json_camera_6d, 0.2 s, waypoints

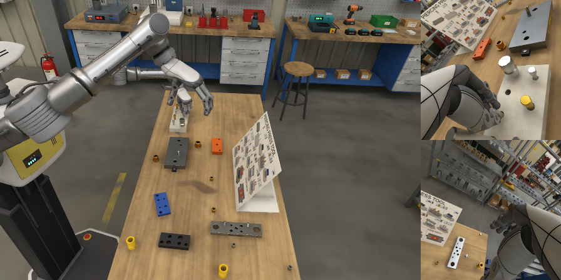R -64 -110 862, -4 78 63, 96 21 -20, 104, tips 9 -10 133, 25 112 135, 7 113 135, -11 113 131. L -164 -173 1745, -3 77 63, -69 -48 55, 5, tips 17 -38 134, 26 -59 135, 7 -60 135, -11 -44 71. Base. Camera 1031, 3 -78 -63
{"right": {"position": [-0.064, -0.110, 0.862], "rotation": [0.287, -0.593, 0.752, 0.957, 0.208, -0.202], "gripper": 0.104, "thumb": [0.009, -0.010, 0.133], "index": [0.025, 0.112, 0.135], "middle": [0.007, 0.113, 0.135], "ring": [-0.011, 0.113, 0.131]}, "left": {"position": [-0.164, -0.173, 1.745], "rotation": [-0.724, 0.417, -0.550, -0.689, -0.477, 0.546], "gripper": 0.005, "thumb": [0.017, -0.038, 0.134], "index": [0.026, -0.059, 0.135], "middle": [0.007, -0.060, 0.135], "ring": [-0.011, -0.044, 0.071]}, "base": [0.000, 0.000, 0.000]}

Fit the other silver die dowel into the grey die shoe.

{"right": {"position": [-0.064, -0.110, 0.862], "rotation": [0.287, -0.594, 0.752, 0.957, 0.207, -0.202], "gripper": 0.104, "thumb": [0.009, -0.010, 0.133], "index": [0.025, 0.112, 0.135], "middle": [0.007, 0.113, 0.135], "ring": [-0.011, 0.113, 0.131]}, "left": {"position": [-0.165, -0.173, 1.744], "rotation": [-0.724, 0.410, -0.555, -0.689, -0.471, 0.551], "gripper": 0.000, "thumb": [0.017, -0.048, 0.132], "index": [0.025, -0.055, 0.135], "middle": [0.006, -0.057, 0.135], "ring": [-0.011, -0.044, 0.068]}, "base": [0.000, -0.001, 0.000]}
